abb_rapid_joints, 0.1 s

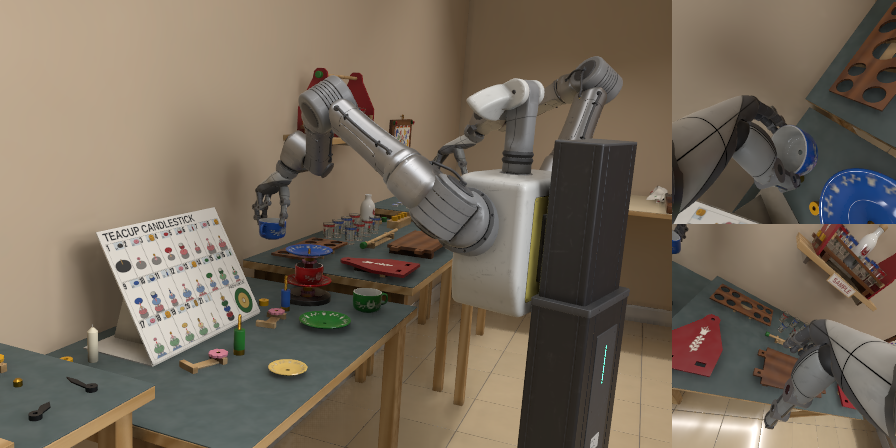R joints 7 145 -31 107 -22 29 156, 503 -487 330, 0 0 -100, 100 0 0, 104, tips 9 -10 133, 25 112 135, 7 113 135, -11 113 131. L joints 122 24 -125 79 102 -47 70, 774 12 210, -10 14 -99, -99 3 10, 70, tips 11 -6 134, 26 -93 135, 7 -92 135, -11 -47 60. Torso joints 557. Base. Camera -585 1363 570, 63 -76 -19, -76 -65 5
T_ROB_R: MoveAbsJ [7.3,144.7,-31.4,107.5,-21.6,29.1,155.7], vmax, fine, tool0;
T_ROB_R: g_MoveTo 103.7;
T_ROB_R: Set_thumb [8.8,-10.0,133.1];
T_ROB_R: Set_index [24.9,112.3,134.9];
T_ROB_R: Set_middle [6.5,112.7,135.3];
T_ROB_R: Set_ring [-11.4,113.1,131.3];
T_ROB_L: MoveAbsJ [121.5,24.4,-125.4,78.6,101.9,-46.6,69.6], vmax, fine, tool0;
T_ROB_L: g_MoveTo 69.8;
T_ROB_L: Set_thumb [11.4,-6.4,133.9];
T_ROB_L: Set_index [26.1,-92.7,135.4];
T_ROB_L: Set_middle [7.1,-92.2,135.0];
T_ROB_L: Set_ring [-10.7,-46.9,60.3];
Set_torso [557.4];
Set_base [0.0,0.0,0.0];

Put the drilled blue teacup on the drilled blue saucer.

T_ROB_R: MoveAbsJ [7.3,144.7,-31.5,107.6,-21.7,28.9,155.7], vmax, fine, tool0;
T_ROB_L: MoveAbsJ [124.3,24.5,-126.1,82.9,101.8,-51.1,81.1], vmax, fine, tool0;
T_ROB_L: g_MoveTo 55.0;
T_ROB_L: Set_thumb [11.4,-30.4,131.9];
T_ROB_L: Set_index [24.7,-79.6,134.5];
T_ROB_L: Set_middle [6.9,-80.0,132.9];
T_ROB_L: Set_ring [-10.7,-46.9,60.2];
Set_torso [558.6];
Set_base [0.0,0.1,0.0];
